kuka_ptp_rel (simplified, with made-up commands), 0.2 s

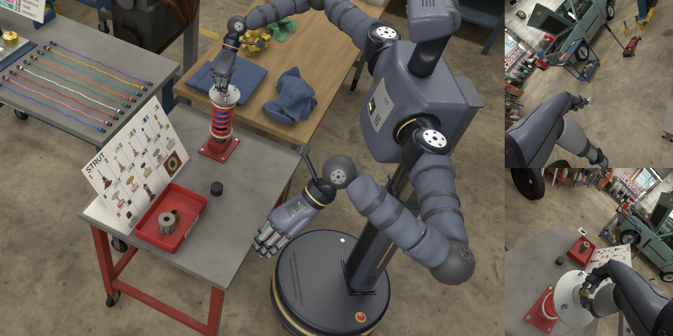R joints 87 67 -104 84 -56 50 118, 539 -357 319, -1 0 -100, 47 88 -1, 12, tips 15 34 124, 23 63 126, 5 58 123, -10 43 56, -22 42 51. L joints 94 84 -69 117 70 -91 55, 470 429 552, 0 0 -100, -91 -42 0, 96, tips 15 12 123, 21 -106 124, 4 -106 125, -13 -107 122, -28 -104 102. Torso joints 860. Base. Camera 694 1038 1512, -14 -64 -76, -99 8 11

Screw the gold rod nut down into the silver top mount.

R: PTP_REL {A1 -2.26, A2 -6.73, A3 3.42, A4 -11.44, A5 5.28, A6 16.80, A7 -22.71}
R: GRIP(15.9)
R: SET_thumb({thumb_x -0.4, thumb_y -4.6, thumb_z 0.2})
R: SET_index({index_x -0.2, index_y 4.1, index_z 0.5})
R: SET_middle({middle_x 0.0, middle_y 3.8, middle_z 0.9})
L: PTP_REL {A1 0.03, A2 -0.01, A3 0.02, A4 0.07, A5 0.00, A6 -0.06, A7 0.05}
